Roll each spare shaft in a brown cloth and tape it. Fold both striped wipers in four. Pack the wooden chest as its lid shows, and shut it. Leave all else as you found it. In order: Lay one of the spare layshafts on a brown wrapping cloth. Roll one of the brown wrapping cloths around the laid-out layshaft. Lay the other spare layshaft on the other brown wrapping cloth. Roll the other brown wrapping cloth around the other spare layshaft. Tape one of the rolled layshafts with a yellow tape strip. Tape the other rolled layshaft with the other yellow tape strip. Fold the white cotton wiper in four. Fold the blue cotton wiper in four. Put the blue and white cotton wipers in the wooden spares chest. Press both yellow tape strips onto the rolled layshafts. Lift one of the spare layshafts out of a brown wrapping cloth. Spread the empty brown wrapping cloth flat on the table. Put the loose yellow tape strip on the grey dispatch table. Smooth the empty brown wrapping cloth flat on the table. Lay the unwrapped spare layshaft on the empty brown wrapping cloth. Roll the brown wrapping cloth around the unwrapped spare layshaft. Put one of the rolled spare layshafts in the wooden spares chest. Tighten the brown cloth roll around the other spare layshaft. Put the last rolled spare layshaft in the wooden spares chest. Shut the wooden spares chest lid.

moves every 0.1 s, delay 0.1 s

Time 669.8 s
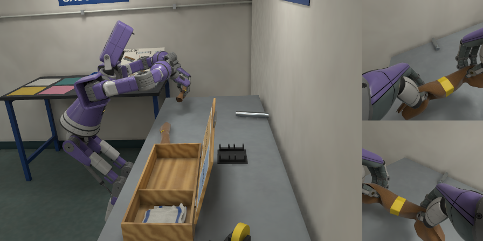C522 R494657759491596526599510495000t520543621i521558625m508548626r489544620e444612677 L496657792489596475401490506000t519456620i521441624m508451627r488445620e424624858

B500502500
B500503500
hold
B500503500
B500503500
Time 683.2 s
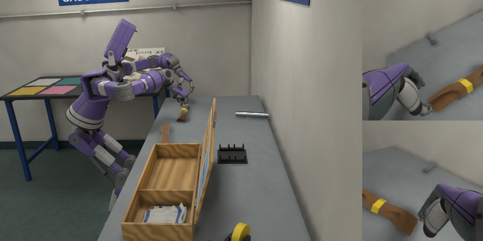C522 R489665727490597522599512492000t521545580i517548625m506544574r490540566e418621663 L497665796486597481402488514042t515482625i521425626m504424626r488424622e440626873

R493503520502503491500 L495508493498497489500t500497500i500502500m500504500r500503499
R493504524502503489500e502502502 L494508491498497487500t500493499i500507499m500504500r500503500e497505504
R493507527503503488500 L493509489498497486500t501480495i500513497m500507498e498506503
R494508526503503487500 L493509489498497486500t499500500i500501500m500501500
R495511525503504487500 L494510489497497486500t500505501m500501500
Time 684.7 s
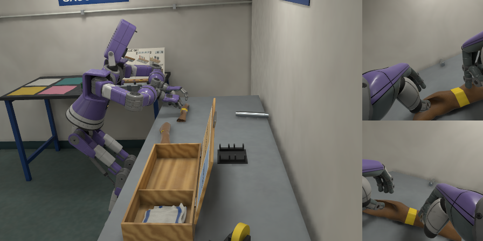C522 R485680755535588532593471478000t521545580i517548625m506544574r490540566e428638672 L492677782548585476413549499030t515476624i521431625m504431625r488430622e441643869

hold
hold
R500500500500498500500
R501500500500497500500 L500500500500501500500
R501500499500496500500 L500500500500503500500
R501500499500494500500 L501501500500504500500
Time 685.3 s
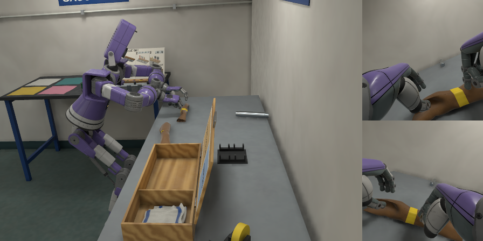C522 R485680756534588533594471480000t521545580i517548625m506544574r490540566e427638671 L492677782548585476413549500030t515476624i521431625m504431625r488430622e441643869

R501501499500493500500 L501501500500504500500
R501501500500492500500 L500501499500504500500
R501502500500491500500 L500501499500505500500
R501502499500491500500 L501502500500505500500
R501502499500491500500 L501502500500505500500
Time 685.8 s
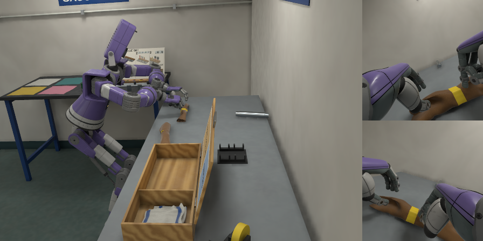C522 R486681756529588537596471493000t521545580i517548625m506544574r490540566e424637668 L492677782546585473413549506030t515476624i521431625m504431625r488430622e439642872

R501503499500492500500e495494495 L501501500500505500500
R501505500500494500500 L501501500500504500500
R500507500500496500500 L501501500500504500500
R500509500 L501502499500505500500
R500510500 L501502499500505500500
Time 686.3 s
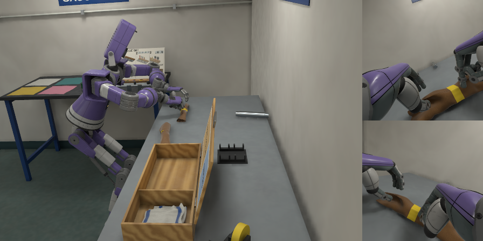C522 R486683756524588540596471505000t521545580i517548625m506544574r490540566e422636666 L492678782543585469414549514030t515476624i521431625m504431625r488430622e436641875

R500510500 L501501499500505500500
R500509500 L500501500500505500500
R500509500 L500501500500504500500
R500508500 L501501500500503500500
R500506500 L501501499500503500500
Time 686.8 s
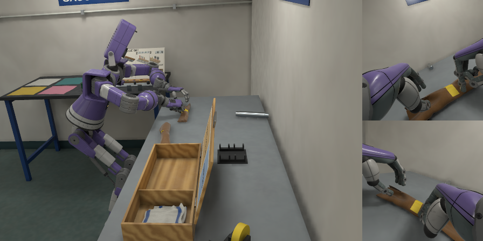C522 R486688756524588540596471505000t521545580i517548625m506544574r490540566e422639666 L492679781541585466416549521030t515476624i521431625m504431625r488430622e435641876

R500504500
L500501500
hold
hold
hold
L500499501500500501500
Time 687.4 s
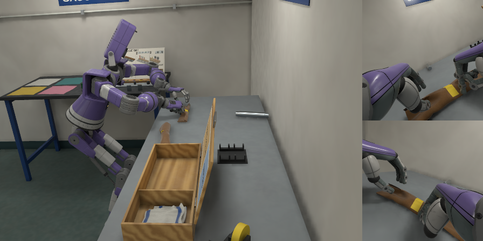C522 R486689756524588540596471505000t521545580i517548625m506544574r490540566e421640666 L493679781540585465416549523030t515476624i521431625m504431625r488430622e434641877

R500498500 L501498502501500502500
R501497500 L502497504502500504500
R501496500 L503497505503500505500
R502496501 L504497506504500506500
R503496501 L505498507505500507500e503484499
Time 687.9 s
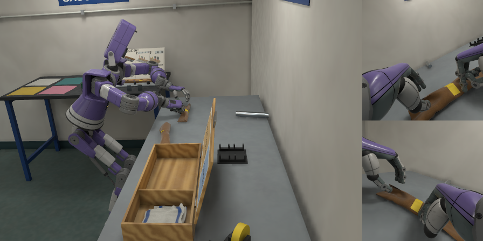C522 R486688756524588540596471505000t521545580i517548625m506544574r490540566e422640666 L493678783535588467413543524030t515476624i521431625m504431625r488430622e434638877

R505497500 L506498508505499508500
R505499499 L507498508504499508500
R504501500 L508499508504500508500
R502503500 L509499508504500507500
R500504500 L511499509503500505500
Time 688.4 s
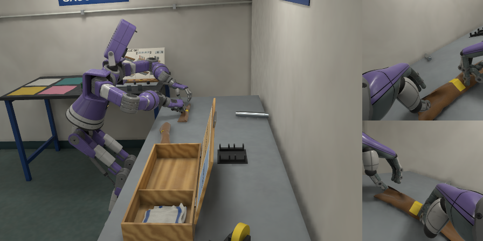C522 R488688756524588540596471505000t521545580i517548625m506544574r490540566e423639667 L497678788521594474408528526030t515476624i521431625m504431625r488430622e436630877

R500505500 L513501510502499503500
R500505500 L515504510502499502500
R500505500 L515505507501500501500
R500504500 L512504505
L508503504
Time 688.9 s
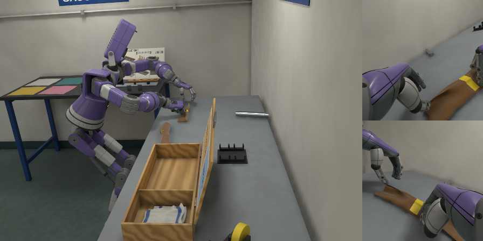C522 R488690756525588540596471505000t521545580i517548625m506544574r490540566e422640667 L503679792518596477407524527030t515476624i521431625m504431625r488430622e436630876

R500502500 L504502502
L502501501
hold
hold
L498500500
L495500501
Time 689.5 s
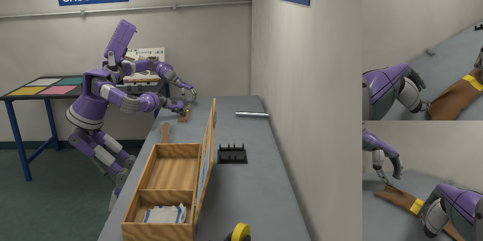C522 R488690756525588540596471505000t521545580i517548625m506544574r490540566e422641667 L504680793518596477407524527030t515476624i521431625m504431625r488430622e436630876

L494500502
L494501503
L496503502
Ri500499500 L497505501
L499505501
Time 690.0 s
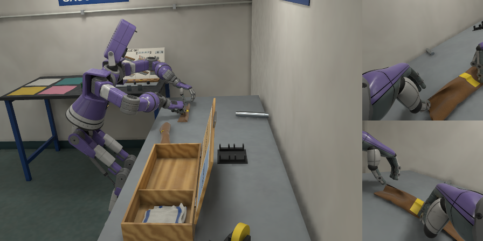C522 R488690756525588540596471505000t521545580i517548625m506544574r490540566e422641667 L501680794518596477407524527030t515476624i521431625m504431625r488430622e435630878

L501505501
L503505500
L504504499
L506502499e503497497
L506500499
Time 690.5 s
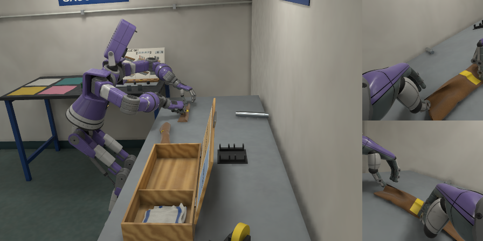C522 R488690756525588540596471505000t521545580i517548625m506544574r490540566e422641667 L502683794518596477407524527030t515476624i521431625m504431625r488430622e435631878

L507499498
L506499498
L504499499
hold
hold
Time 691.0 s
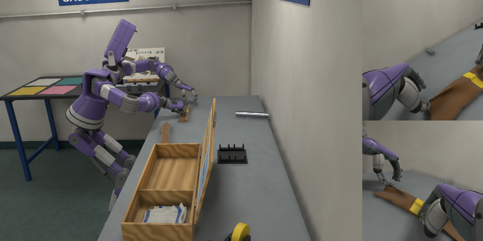C522 R488690756525588540596471505000t521545580i517548625m506544574r490540566e422640667 L505682793518596477407524527030t515476624i521431625m504431625r488430622e436630876

hold
L501503499
L502505498
L501506497
L499506497
L497506496
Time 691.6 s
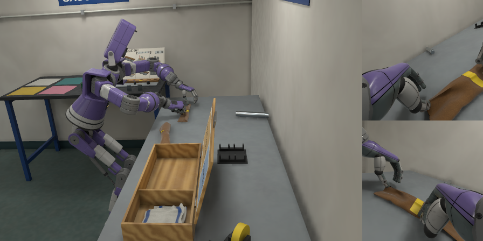C522 R488690756525588540596471505000t521545580i517548625m506544574r490540566e422640667 L505685792518596477407524527030t515476624i521431625m504431625r488430622e437632875

L497505495
L498503493
L498502493
L498502493
L499502493
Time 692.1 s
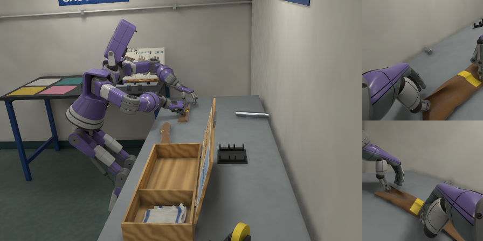C522 R488690756525588540596471505000t521545580i517548625m506544574r490540566e422640667 L504686790518596477407524527030t515476624i521431625m504431625r488430622e438633874

L499501492
L499500492
L499500492
L499501492
L499501493
